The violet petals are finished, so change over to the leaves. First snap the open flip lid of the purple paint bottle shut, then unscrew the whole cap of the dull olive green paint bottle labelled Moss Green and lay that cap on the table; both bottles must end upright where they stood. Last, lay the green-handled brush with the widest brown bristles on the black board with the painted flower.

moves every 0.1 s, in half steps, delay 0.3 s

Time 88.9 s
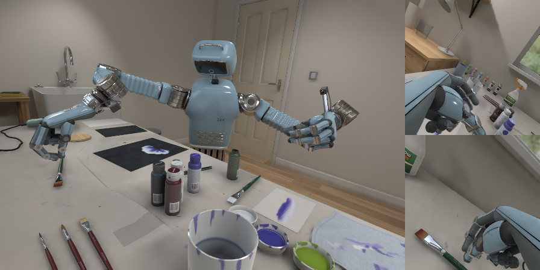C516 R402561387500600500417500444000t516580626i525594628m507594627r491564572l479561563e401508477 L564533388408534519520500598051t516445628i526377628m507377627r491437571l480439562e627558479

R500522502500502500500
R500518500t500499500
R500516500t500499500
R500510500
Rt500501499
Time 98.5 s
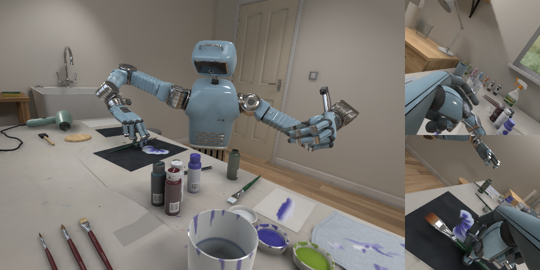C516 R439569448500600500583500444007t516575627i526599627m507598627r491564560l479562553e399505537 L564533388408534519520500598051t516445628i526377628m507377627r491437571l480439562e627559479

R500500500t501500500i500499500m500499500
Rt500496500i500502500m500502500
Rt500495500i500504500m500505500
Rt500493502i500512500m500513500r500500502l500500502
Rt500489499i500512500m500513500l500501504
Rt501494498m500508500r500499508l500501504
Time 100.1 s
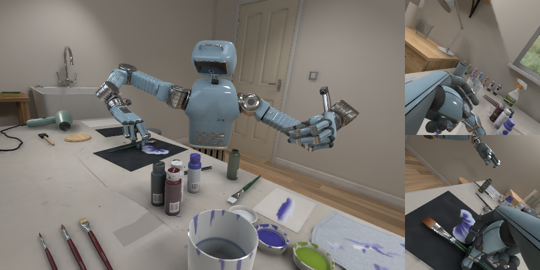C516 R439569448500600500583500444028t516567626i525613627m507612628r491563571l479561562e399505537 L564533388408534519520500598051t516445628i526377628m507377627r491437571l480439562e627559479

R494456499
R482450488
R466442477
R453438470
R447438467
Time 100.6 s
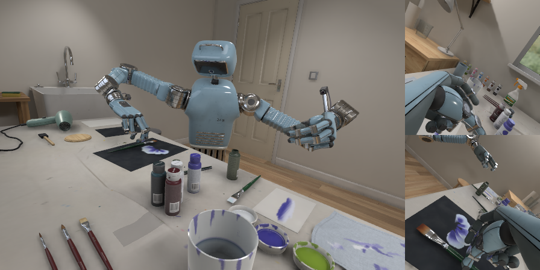C516 R438560448499600500583500443030t516566626i526612627m507612628r491563572l479561563e400504538 L564533388408534519520500598051t516445628i526377628m507377627r491437571l480439562e627559479

R448438465
R448438465
R453444468
R464458476
R478476485
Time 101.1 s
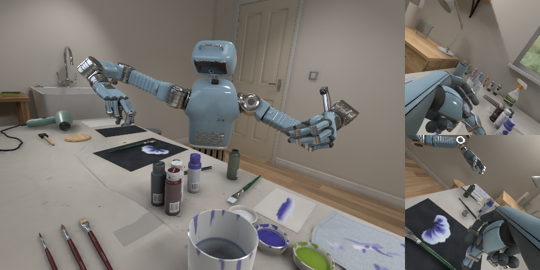C516 R425543439500600500583500444030t516566626i526612627m507612628r491563572l479560563e397503528 L564533388408534518520500598051t516445628i526377628m507377627r491437571l480439562e627559479

R491490494
hold
hold
hold
hold
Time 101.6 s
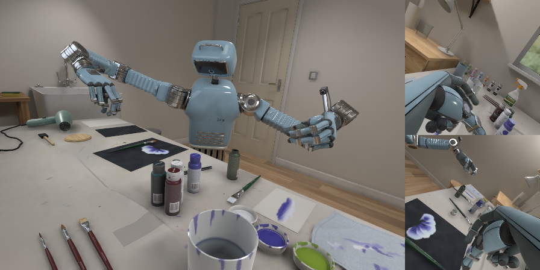C516 R418535434500600500583500444030t516566626i526612627m507612628r491563572l479560563e396503523 L564533388408534519520500598051t516445628i526377628m507377627r491437571l480439562e627559479

hold
hold
hold
hold
hold
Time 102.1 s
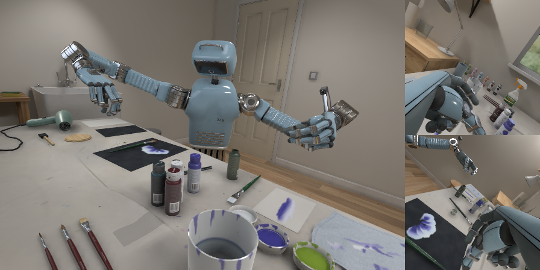C516 R418535434500600500582500443030t516566626i526612627m507612628r491563572l479560563e396503523 L564533388408534519520500598051t516445628i526377628m507377627r491437571l480439562e627559479

hold
hold
hold
hold
hold
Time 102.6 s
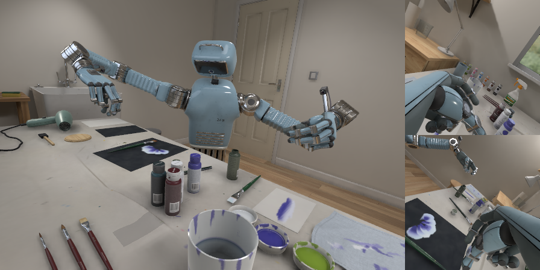C516 R418535434500600500582500443030t516566626i526612627m507612628r491563572l479560563e396503523 L564533388408534519520500598051t516445628i526377628m507377627r491437571l480439562e627559479

done
